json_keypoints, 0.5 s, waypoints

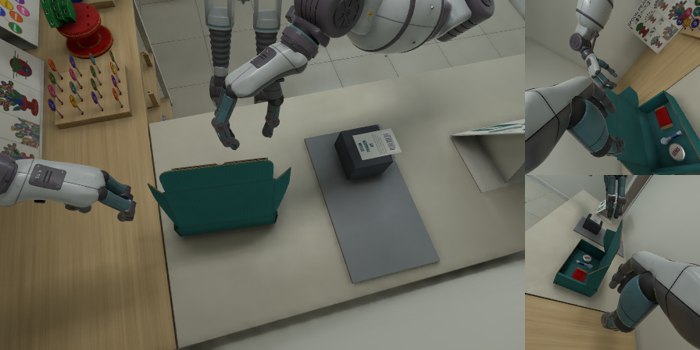R 804 -209 1056, 6 3 -100, -2 100 3, 54, tips 21 21 153, 30 96 154, 5 96 154. L 662 60 1116, 45 -1 -89, -39 90 -20, 54, tips 21 -21 153, 30 -95 155, 6 -96 154. Base. Camera 977 75 1633, -40 2 -92, -4 100 4
{"right": {"points": [796.4, -213.5, 1175.5, 804.7, -246.5, 1054.6, 803.2, -172.1, 1057.1], "thumb": [21.2, 21.0, 153.0], "index": [30.0, 95.6, 154.4], "middle": [5.1, 95.9, 154.3]}, "left": {"points": [608.2, 61.0, 1223.4, 647.1, 93.5, 1108.5, 676.3, 26.7, 1123.5], "thumb": [21.4, -20.7, 153.3], "index": [30.2, -95.2, 154.6], "middle": [6.0, -95.8, 154.4]}, "base": [0.0, 0.0, 0.000]}

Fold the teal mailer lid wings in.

{"right": {"points": [705.9, -172.1, 1181.6, 762.2, -192.8, 1071.1, 731.4, -124.5, 1068.1], "thumb": [21.3, 20.7, 153.0], "index": [30.0, 95.4, 154.4], "middle": [6.1, 95.9, 154.3]}, "left": {"points": [635.1, 109.4, 1190.3, 682.0, 149.4, 1080.7, 680.7, 74.6, 1078.4], "thumb": [21.0, -20.6, 153.2], "index": [30.2, -95.3, 154.5], "middle": [6.0, -96.3, 154.4]}, "base": [-0.2, 0.0, 0.000]}
